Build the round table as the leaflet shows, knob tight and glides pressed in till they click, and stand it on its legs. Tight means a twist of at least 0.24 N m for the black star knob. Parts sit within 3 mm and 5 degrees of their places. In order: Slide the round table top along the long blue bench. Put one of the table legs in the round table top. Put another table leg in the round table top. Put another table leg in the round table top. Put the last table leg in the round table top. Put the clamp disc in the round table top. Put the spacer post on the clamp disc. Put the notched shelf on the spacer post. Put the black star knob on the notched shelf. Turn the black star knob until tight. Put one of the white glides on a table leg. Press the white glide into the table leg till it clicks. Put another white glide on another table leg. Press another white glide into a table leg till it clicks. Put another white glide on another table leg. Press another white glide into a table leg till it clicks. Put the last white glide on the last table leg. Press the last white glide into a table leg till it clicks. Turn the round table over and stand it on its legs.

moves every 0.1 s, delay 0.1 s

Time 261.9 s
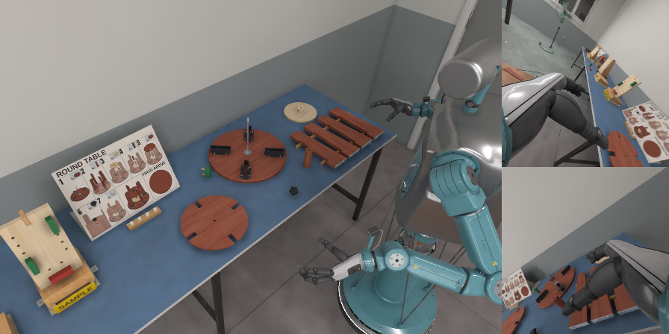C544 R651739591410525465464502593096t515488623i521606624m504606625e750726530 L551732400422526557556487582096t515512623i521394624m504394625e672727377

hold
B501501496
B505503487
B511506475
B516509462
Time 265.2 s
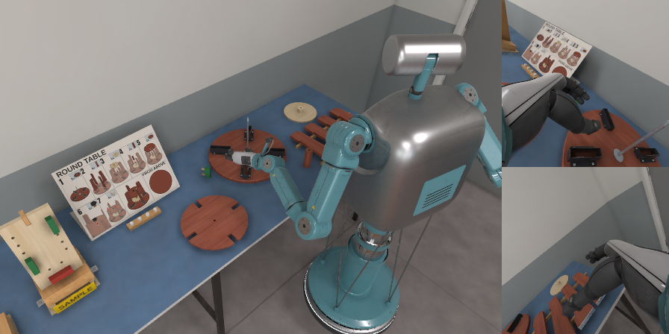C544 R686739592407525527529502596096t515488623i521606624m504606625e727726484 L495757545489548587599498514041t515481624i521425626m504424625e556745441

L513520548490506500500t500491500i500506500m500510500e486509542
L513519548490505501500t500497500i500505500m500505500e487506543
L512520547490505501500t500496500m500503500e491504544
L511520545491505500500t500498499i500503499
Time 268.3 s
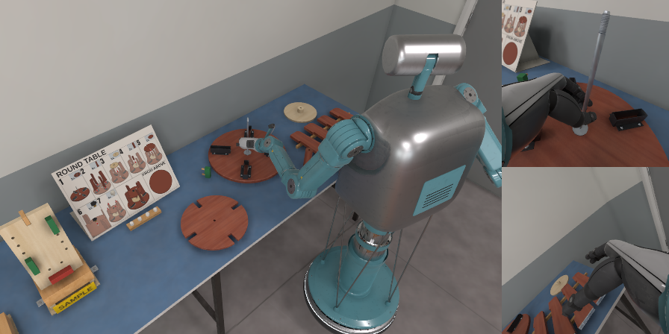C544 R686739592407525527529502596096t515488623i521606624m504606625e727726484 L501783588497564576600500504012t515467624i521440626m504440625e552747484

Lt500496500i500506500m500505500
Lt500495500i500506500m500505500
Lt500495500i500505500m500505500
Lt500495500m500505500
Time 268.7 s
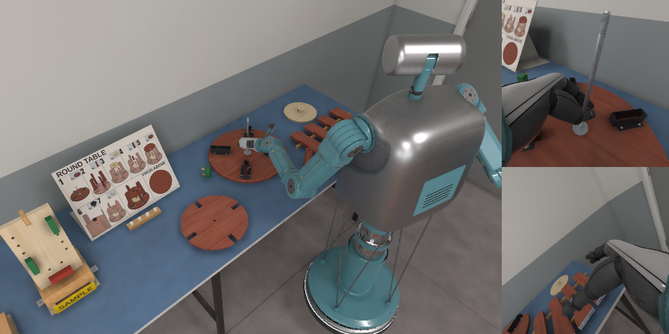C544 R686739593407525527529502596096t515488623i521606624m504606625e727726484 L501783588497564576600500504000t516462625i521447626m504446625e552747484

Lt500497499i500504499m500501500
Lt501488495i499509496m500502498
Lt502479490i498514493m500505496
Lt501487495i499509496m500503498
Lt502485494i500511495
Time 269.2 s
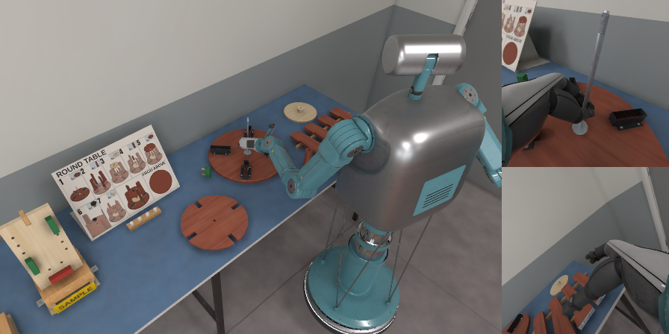C544 R686739593407525527529502596096t515488623i521606624m504606625e727726484 L502783588497564577600500504000t514459624i520450625m504449624e552747484

L501500495t504481492i501514494m501504498
L505500490t504478490i499516492m501505497
L510500483t505476488i500518491m500506496
L516500479t505473487i501520490m500507496
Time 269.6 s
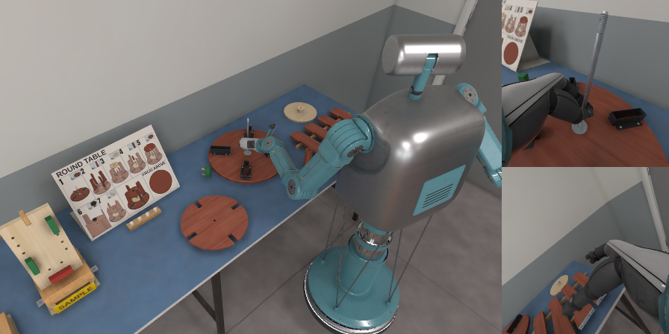C544 R686739593407525527529503596096t515488623i521606624m504606625e727726484 L503783586497564577600500504000t514457623i520450625m505449624e554748480

L519500476t505475487
L519500476m501508496
L519500476e509504473
L519500477t505479490i498518491m500507496
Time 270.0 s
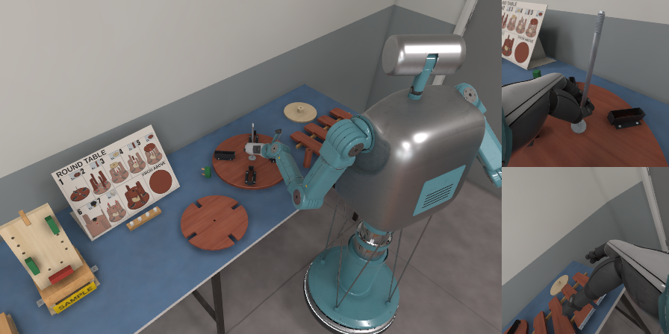C544 R686739593407525527529502596096t515488623i521606624m504606625e727726484 L510783577497564576600500504000t513455622i521451625m504449624e558750470

L517500478t505478489i498519491m500508496
L515500482t505480491i498517492m501507497
L510500488t505478489i497518491m501508496
L505500494t506476488i497519490
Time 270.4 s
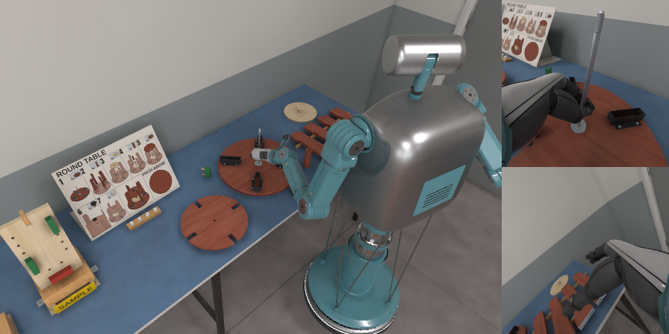C544 R686739593407525527529502596096t515488623i521606624m504606625e727726484 L517783568497564576600500504000t513455622i522451625m504449624e563751462

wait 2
Lt504482491i498515493m501506496
Lt501494498i499505498m500502499
Lt500501500i501500500m500499500
Li501500500m500499500
Lt500501500i500499500m500498500
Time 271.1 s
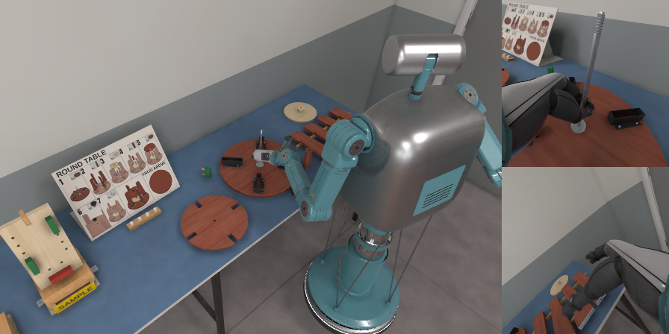C544 R686739593407525527529502596096t515488623i521606624m504606625e727726484 L518783568497564577600500504000t513457623i522449626m504447625e563751461

Lt500502500i500499500m500498500
Lt501506500i501491501m500494500
Lt502511501i500488501m500489500
Lt502510501i500488500m500490500
Lt501507501i499494499m500495500
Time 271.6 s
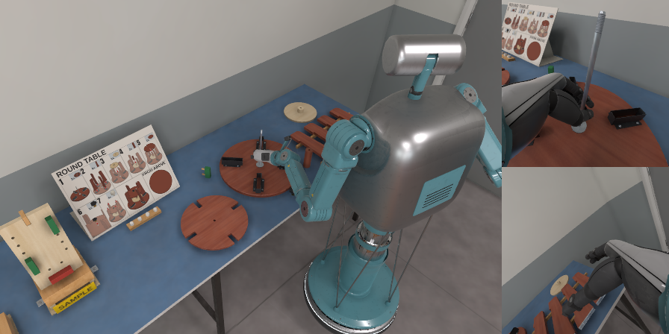C544 R686739592407525527529502596096t515488623i521606624m504606625e727726484 L518783567497564576600500504011t514465623i522439627m504438625e563751461

Lt501504501
hold
L500499499
L500490489
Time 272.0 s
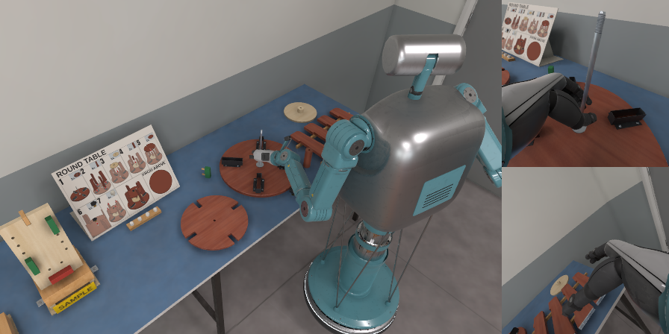C544 R686739593407525527529502596096t515488623i521606624m504606625e727726484 L518783567497564576600500504020t515470624i521436625m504435625e563751461

L500481478t500503500i500498500m500498500
L500475472500502500500t500508500i500492500m500492500e489492469
L498472474499505502500t500513500i500487500m501487500e481489468
L491468483496512505500t500517500i500484500m501484500e462482472
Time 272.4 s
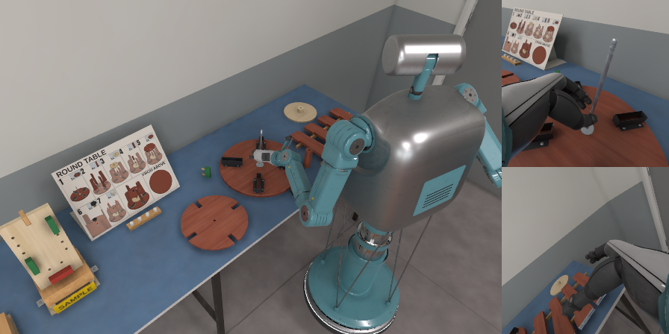C544 R686739592407525527529502596096t515488623i521606624m504606625e727726484 L518776560497564576600500503026t515473624i521433625m504433625e561750453

L486464493494519508500t500518500i500483500m500483500e443473478
L483462498493524510500t500518500i500483500m500483500
L484461498493525510500t500513500i500487500m500487501
L486459498492524510500m500493500
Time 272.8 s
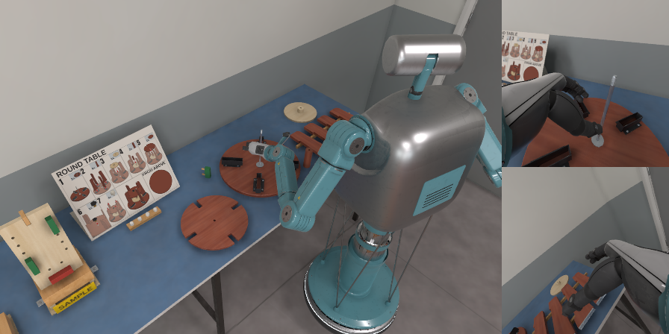C544 R686739593407525527529502596096t515488623i521606624m504606625e727726484 L512760555510571569596512474073t515497625i521409626m504409625e534734441

L487458498492524510500m500497500
L488457497491524510500
L489456496491523511500
L491455495492523511500e466413500
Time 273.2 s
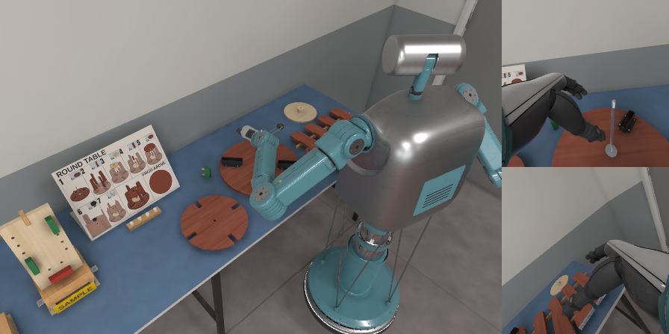C544 R686739593407525527529502596096t515488623i521606624m504606625e727726484 L508745553519580557582519445083t515502625i521404626m504404625e516713439

L494457494492521511500e477414502
L496472496495513507500e490446501
L498489498498505502500
hold
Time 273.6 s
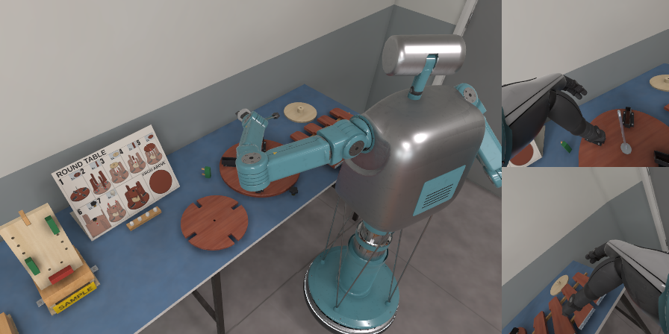C544 R686739593407525527529502596096t515488623i521606624m504606625e727726484 L505729551520588542560523423083t515502625i521404626m504404625e506682439

hold
hold
hold
B500499499
B503494493
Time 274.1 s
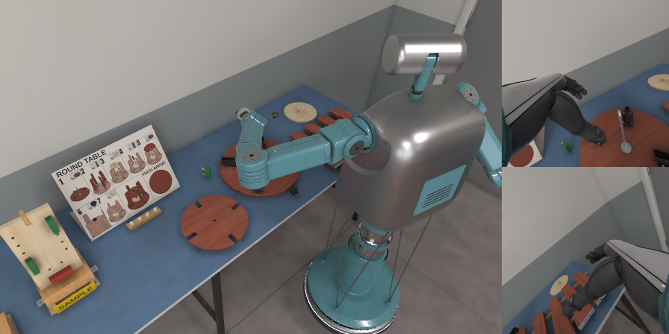C544 R686739593407525527529502596096t515488623i521606624m504606625e727726484 L505729551521588542560522423083t515502625i521404626m504404625e506682439

B508485480
B513475465
L502500503 B518465452
B522457442
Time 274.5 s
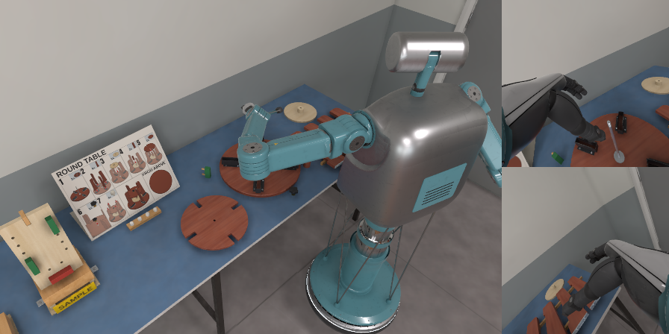C544 R696739595409525533534502594096t515488623i521606624m504606625e731726484 L513729563524588541555522420083t515502625i521404626m504404625e508682452

B524451434
B525448429
B525447428
B525449430
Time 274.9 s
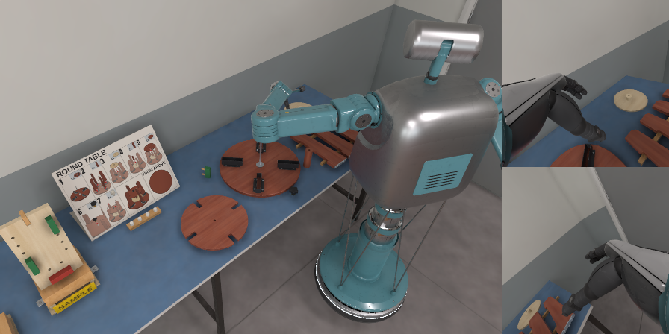C544 R737739599418525552554502584096t515488623i521606624m504606625e748726483 L551729609532588534536522409083t515502625i521404626m504404625e524682508

B523453435
B521458443
B517466454
B512476467
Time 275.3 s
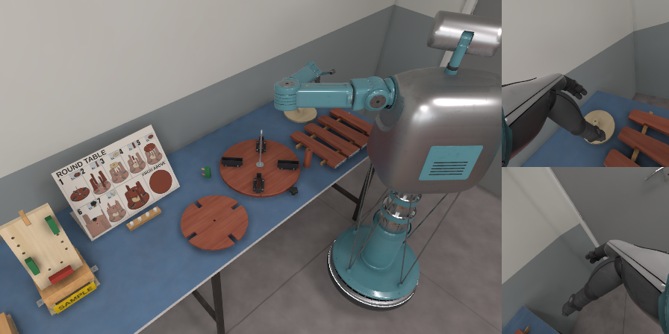C544 R772740595430525567569503572096t515488623i521606624m504606625e759726480 L591729641538589527518522404083t515502625i521404626m504404625e543682544

B507487481
hold
hold
hold
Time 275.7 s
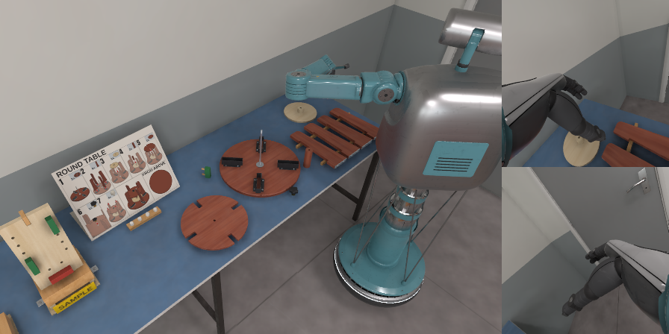C544 R780739593433525570573503569096t515488623i521606624m504606625e762726479 L603729647539588526513522403083t515502625i521404626m504404625e548682550

hold
hold
hold
hold
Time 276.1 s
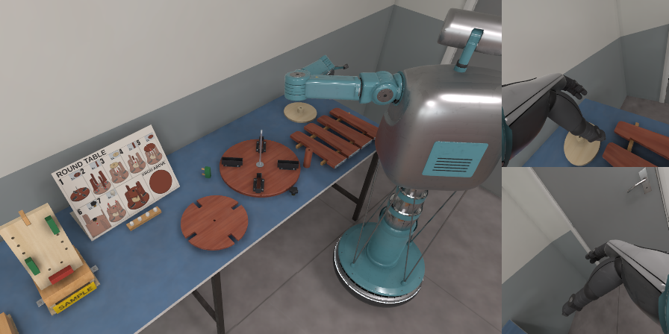C544 R780739593433525570573503569096t515488623i521606624m504606625e761726479 L602729647539588526514522403083t515502625i521404626m504404625e547682550

R500501500 L500501500
R500505500e497507502 L500505500e500502501
R500511500e494515504 L500512500e500503503
R500518501e492521505 L500519501e500503505
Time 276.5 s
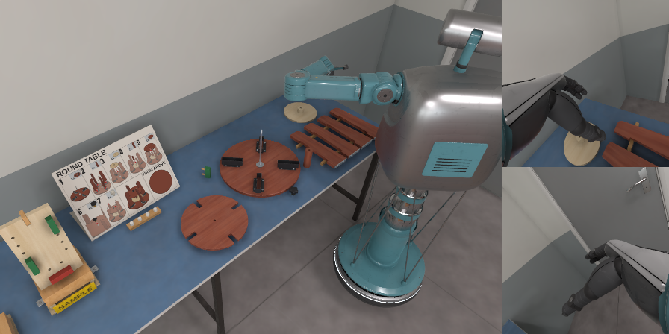C544 R780741593433525570573502569096t515488623i521606624m504606625e761727479 L602731647539588526513522403083t515502625i521404626m504404625e547683550

R500523501e491524506 L500523502e500506506
R500527500499500500500e490525506 L501527501e500510506
R500526500e491524506 L500526500e500510506
R500523500e493522505 L500523500499500500500e500508505
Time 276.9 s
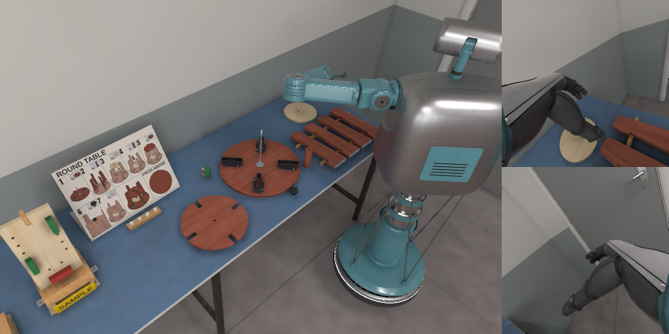C544 R780751593433525570573503569096t515488623i521606624m504606625e757736481 L602741647539588526513522403083t515502625i521404626m504404625e547686552

R500521500e494520504 L500521500e501508505
R500520500e495519504 L500520500e501509504
R500518500e495519504 L500519500e501509504
R500519500e495520504 L500520500e501511503
